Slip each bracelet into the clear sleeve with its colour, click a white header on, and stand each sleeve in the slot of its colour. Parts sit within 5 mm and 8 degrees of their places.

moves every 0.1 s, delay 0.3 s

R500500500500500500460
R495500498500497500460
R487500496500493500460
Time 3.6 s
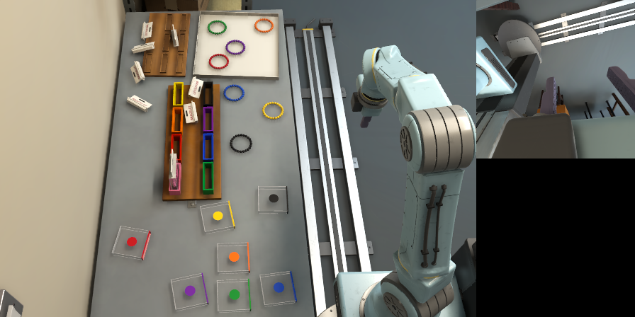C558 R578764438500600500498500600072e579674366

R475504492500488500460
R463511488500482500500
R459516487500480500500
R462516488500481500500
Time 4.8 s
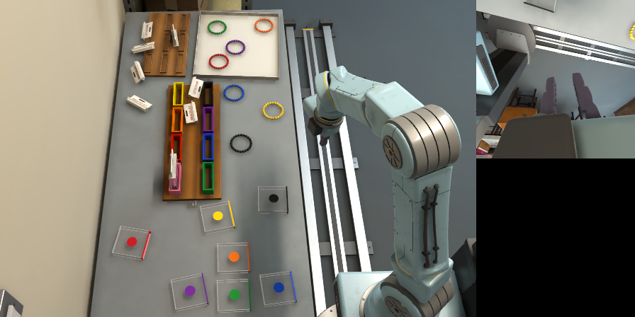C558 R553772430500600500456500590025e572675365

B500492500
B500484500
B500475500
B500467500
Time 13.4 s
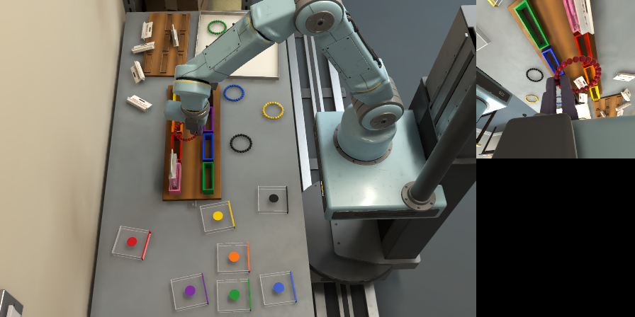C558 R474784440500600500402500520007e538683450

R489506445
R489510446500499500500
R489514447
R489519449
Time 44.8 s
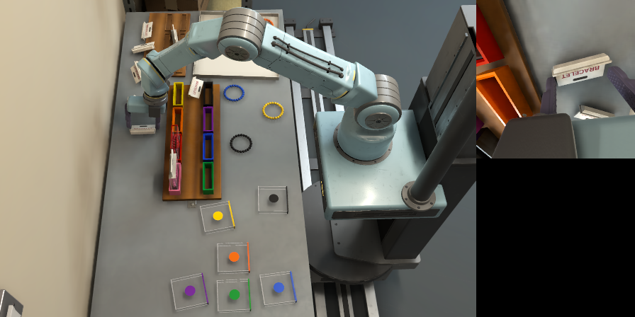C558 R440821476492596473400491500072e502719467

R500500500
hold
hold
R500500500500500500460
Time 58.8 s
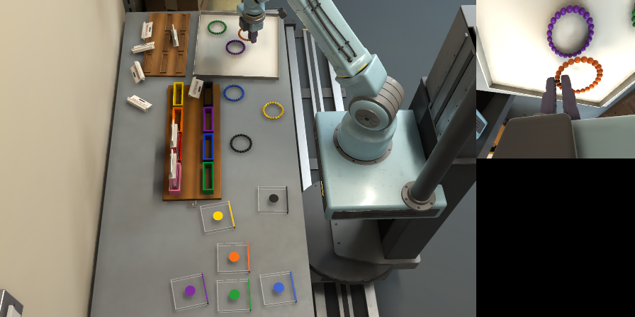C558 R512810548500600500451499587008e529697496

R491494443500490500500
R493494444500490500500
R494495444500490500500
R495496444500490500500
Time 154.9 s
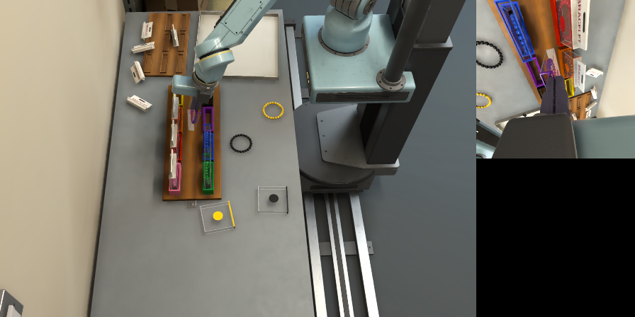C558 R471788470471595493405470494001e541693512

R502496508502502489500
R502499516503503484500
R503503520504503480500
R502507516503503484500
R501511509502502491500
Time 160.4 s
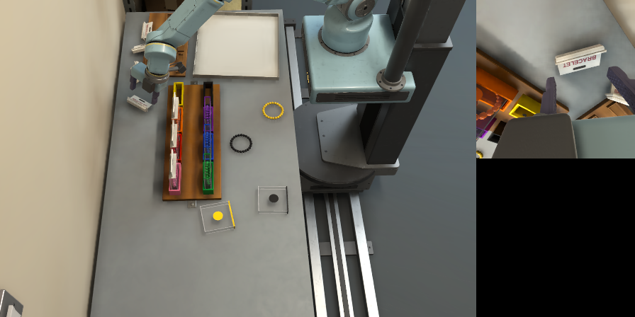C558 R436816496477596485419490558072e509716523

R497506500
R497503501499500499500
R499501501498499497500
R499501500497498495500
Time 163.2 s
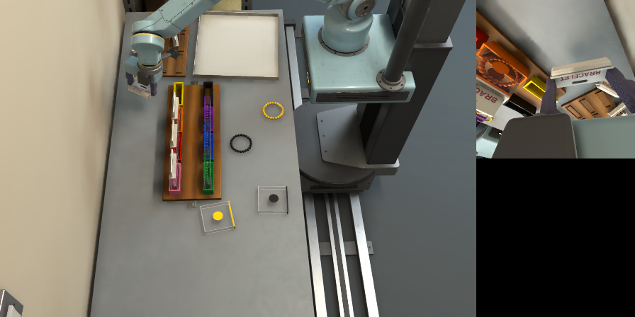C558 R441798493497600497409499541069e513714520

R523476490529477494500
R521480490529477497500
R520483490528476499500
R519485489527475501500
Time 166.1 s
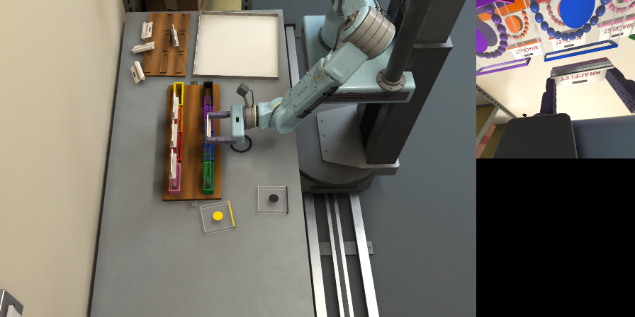C558 R479790463400500498502500400069e575722472

R500512500500500500500
R500513500
R500512500
R500515500
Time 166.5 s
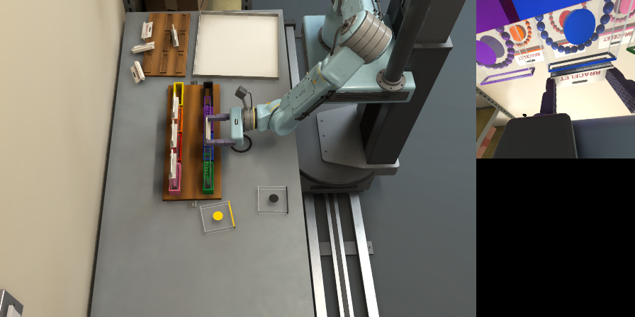C558 R479795463400501497503500400069e574725470

R500519500
R501520499
R501519499
hold
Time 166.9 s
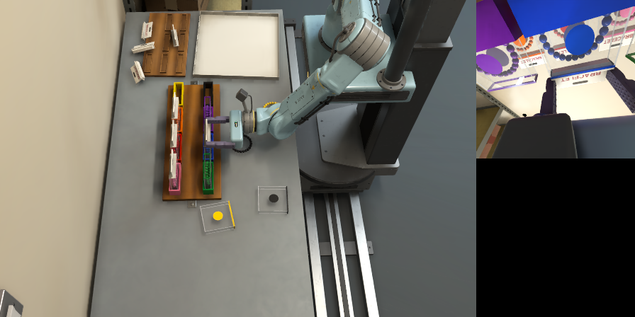C558 R479796463400497498502497400069e574729468

hold
R500512499
R500505499
R500499500
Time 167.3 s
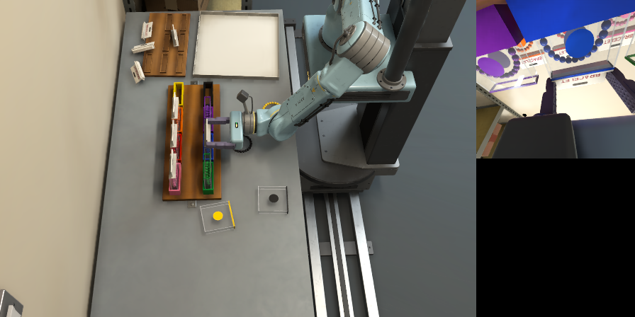C558 R479797463400496498502497400069e574730468

R501494500
R501494500
hold
hold
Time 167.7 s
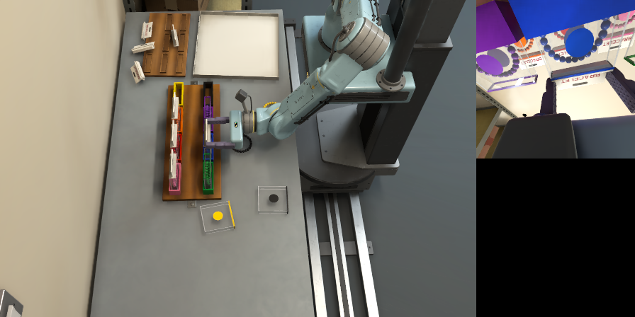C558 R479795463400500498502500400069e574726470

R500502500
R500504500
R500505499
R500504500500500500510
hold
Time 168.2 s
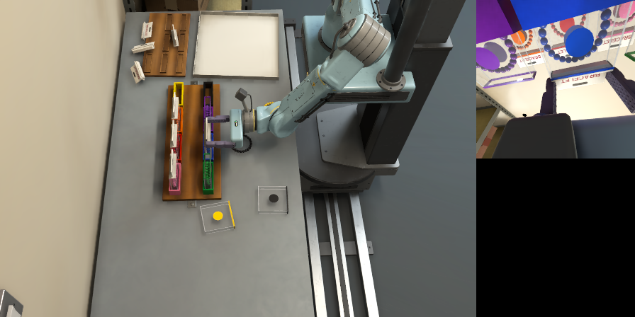C558 R479795463400501498502500400069e574726470

hold
hold
hold
hold
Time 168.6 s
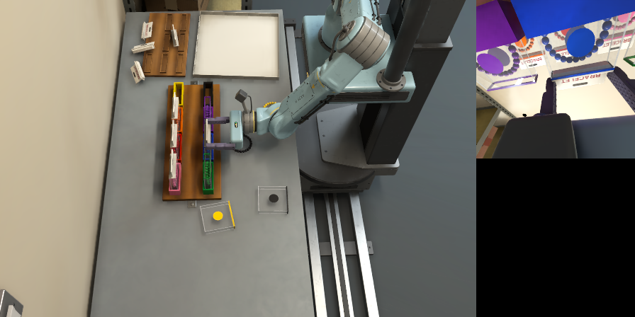C558 R479796463400501498502500400072e574727469

R502502500
R505502500
R509502500
R511501500500500499500
R506491502496500497500
R498479505490500495460
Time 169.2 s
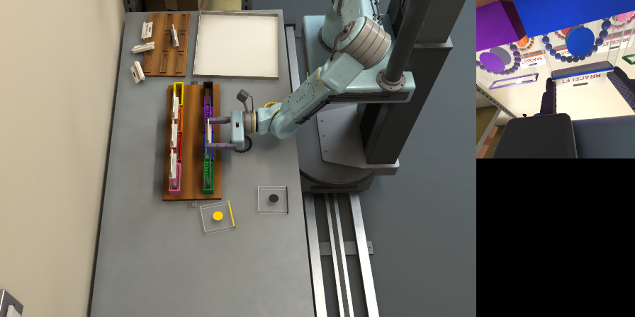C558 R480796463400500498502500400072e575727469

R488474513477502491460
R482477518466504487460
R479483521462505485462
R479489521461507484500
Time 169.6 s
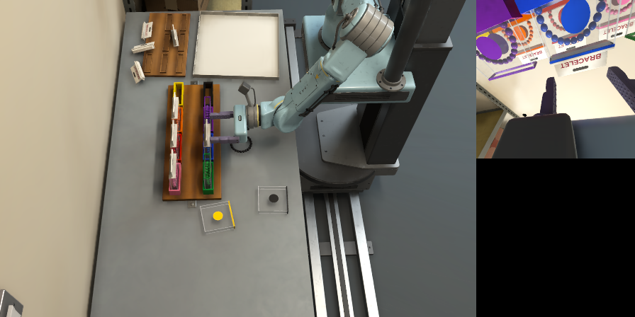C558 R480789466400507498500482402063e572715476

R479494520461510484500
R480496521461512484500
R480499521462514485500
R480500521463516485500e476485535
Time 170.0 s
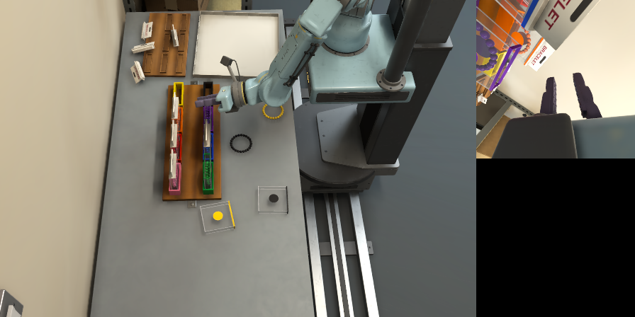C558 R471784475404529499481432429025e557699495

R480502520464518484500e479488533
R481502521465520484500
R481504521466522485500
R481504520468523485500
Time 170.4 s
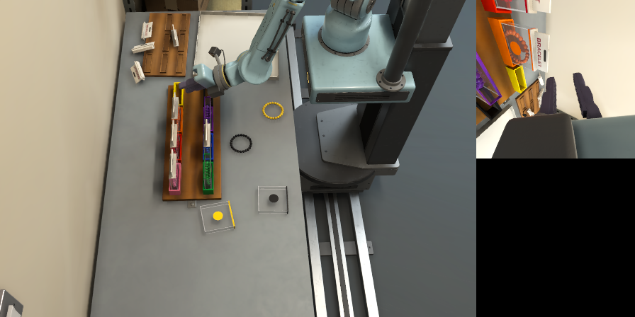C558 R463784484413549499452414482025e546692511

R481505520469525484500
R481505521471526485500
R483506519474527486500e479503524
R484506518477526487500e477505526
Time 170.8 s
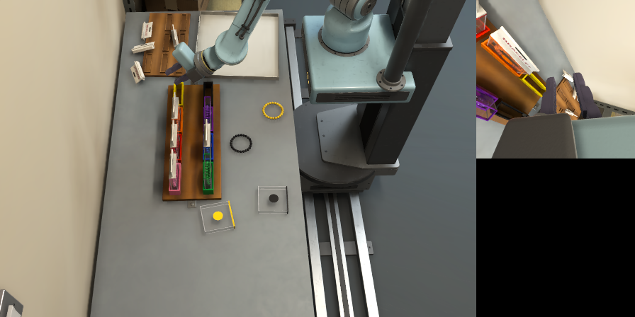C558 R454785493425567499439433542026e537690523

R484507518479527487500e477507527
R484508518479529486500
R483509519480531486500
R483509520481533486500
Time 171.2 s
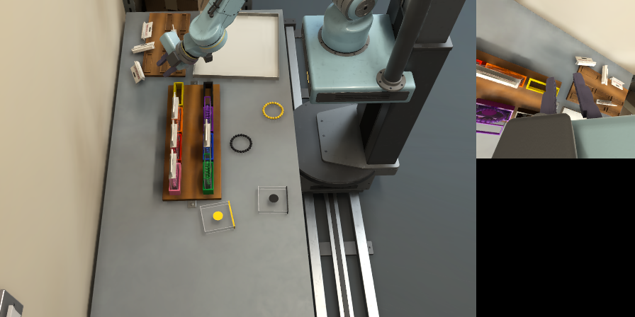C558 R447788501439580500456467583026e528692534

R482510520482535485500
R482511521483536485500
R482512521485537486500
R482513520488539486500
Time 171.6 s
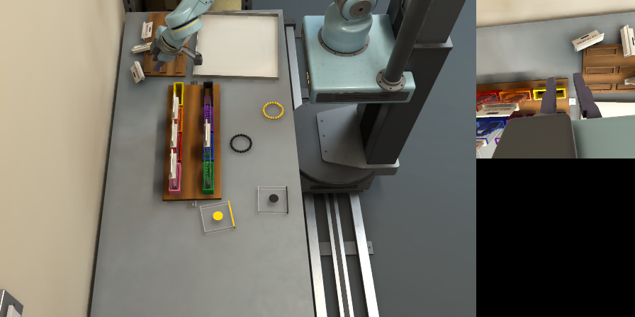C558 R439791510457591500500500600025e517698545

R483515520490539485500
R482517521492539485500
R482519521494538486500
R483523518496537487500
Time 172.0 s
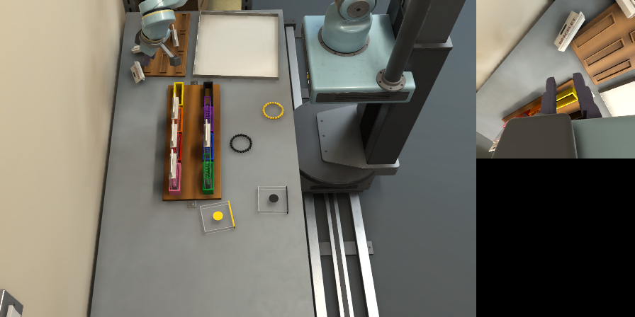C558 R432797519478598500556512582025e507708550

R487524515498530490500
R492521510500518494500
R496514505500509497500
R499507501
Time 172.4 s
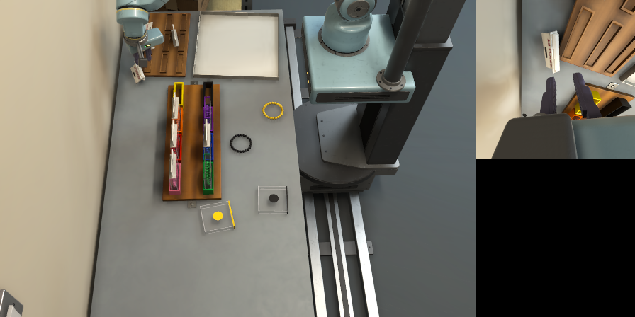C558 R425806527498600500591502541025e498723549

hold
R500499500
hold
R498503500
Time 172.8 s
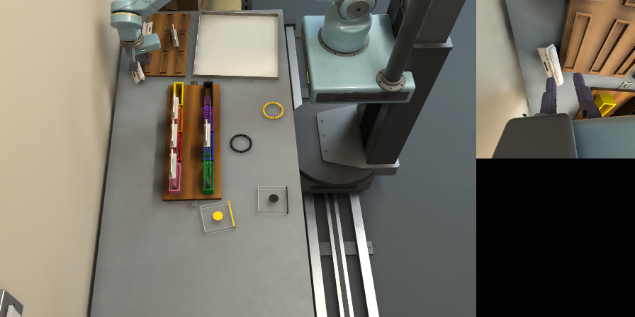C558 R424810528500600500594500533025e496727549

R496508500
R495513500499499500500
R496514500
R498512500
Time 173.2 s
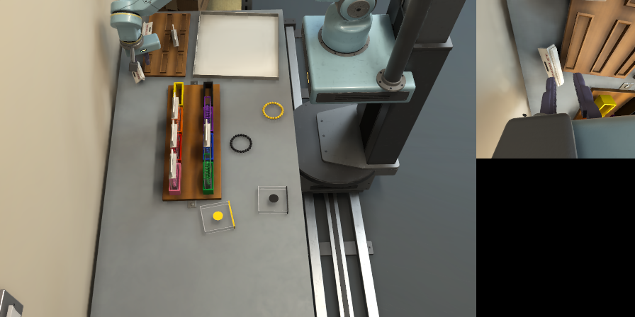C558 R423812528500600500594500533025e495728549

R499511500
R500508500
hold
R500501500500500500474
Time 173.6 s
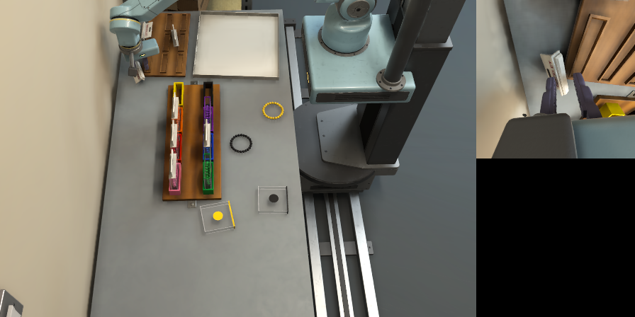C558 R422817528500600499594500534025e493732549

hold
hold
hold
hold
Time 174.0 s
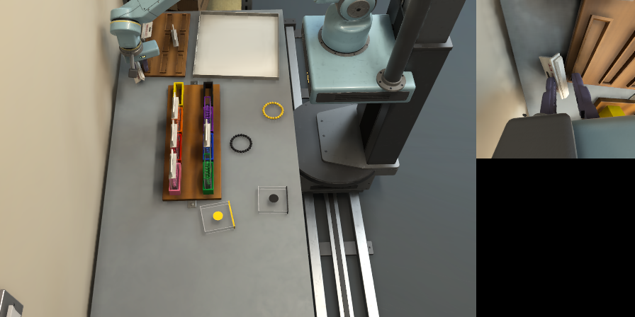C558 R422818528500600499594500534014e493733549

hold
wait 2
R500497500
R500492500
R500487500
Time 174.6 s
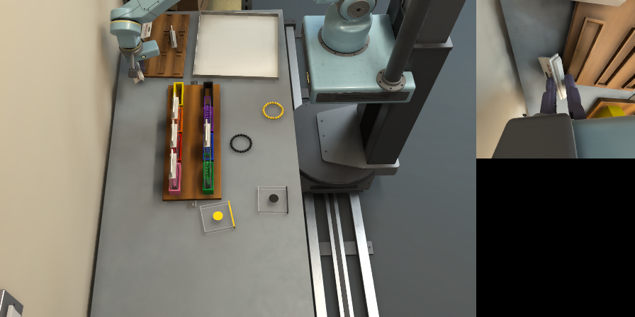C558 R422818528500600499594500534013e493733549

R501485500500499501500
R508484498500494501500
R517482496501487501500
R531483494502476502500e518463508
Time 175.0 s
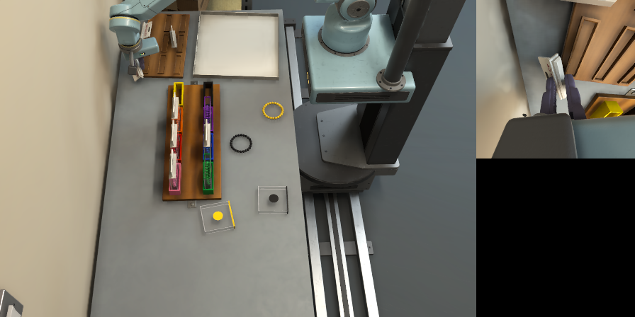C558 R422813528500600499594501535013e495730549

R543485491503466503500e524457510
R550488489504460503500
R552492487505459503500
R553495488506458503500
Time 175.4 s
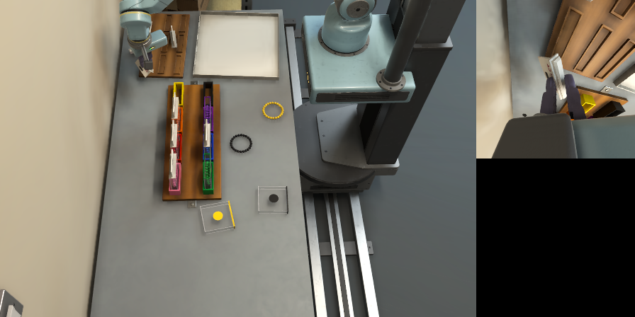C558 R435806526496600501577502564013e502715552

R554496488506458502500
R554499487507458501500
R553501488508458501500
R553502488509458501500e523481491
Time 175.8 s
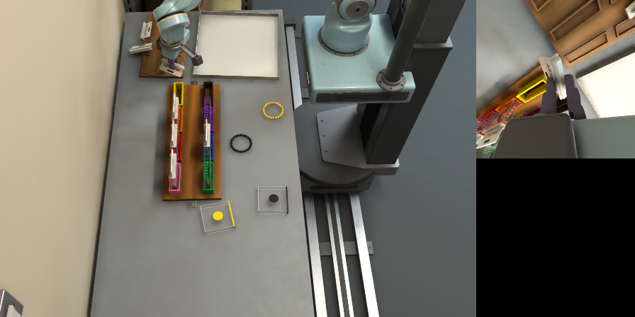C558 R458803520490599505523498597013e515700551

R553504488509459501500e521484489
R552508488509459501500
R552511488510460500500
R546516489510464500500
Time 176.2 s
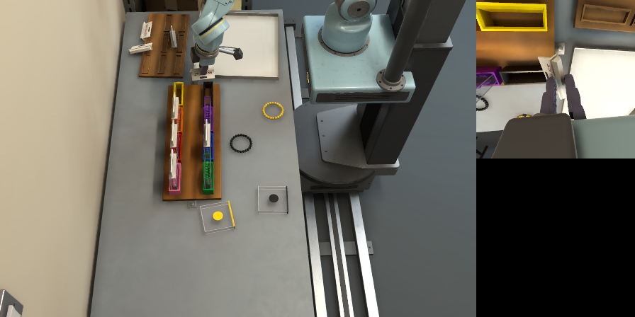C558 R481804514483598509461485591013e525691547

R539520491509470500500
R525521494506481499500
R513518497503490499500
R504510499
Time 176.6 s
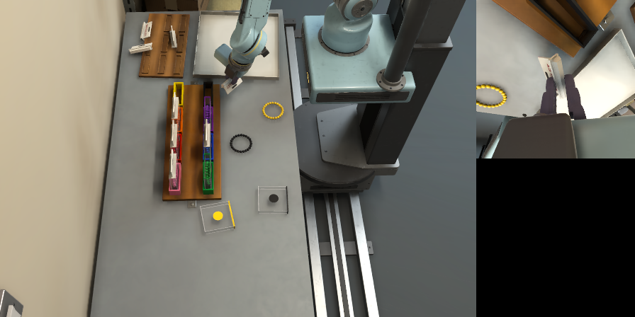C558 R501811509477597512420475555013e531689536

R501503500
hold
hold
R500501500497500495500
